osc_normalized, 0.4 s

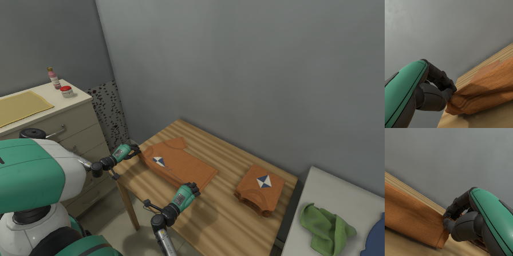R 552 -196 62, 75 1 -67, 67 -2 75, 0, tips 16 47 121, 19 59 125, 5 56 124, -12 53 122, -28 56 109. L 551 179 63, 75 -1 -67, -67 -1 -75, 0, tips 14 -53 119, 22 -56 126, 4 -56 126, -12 -49 122, -27 -51 109. Base. Camera 165 -473 812, 63 46 -63, 61 -79 3

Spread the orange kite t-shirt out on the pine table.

[-0.019, 0.001, -0.022, 0.000, 0.000, 0.000, 1.00, 0.000, 0.000, 0.000, 0.000, 0.000, 0.000, 0.000, 0.000, 0.000, 0.000, 0.000, 0.000, 0.000, 0.000, 0.000, -0.020, 0.001, -0.022, 0.000, 0.000, 0.000, 1.00, 0.000, 0.000, 0.000, 0.000, 0.000, 0.000, 0.000, 0.000, 0.000, 0.000, 0.000, 0.000, 0.000, 0.000, 0.000, 0.000, 0.000, 0.000]
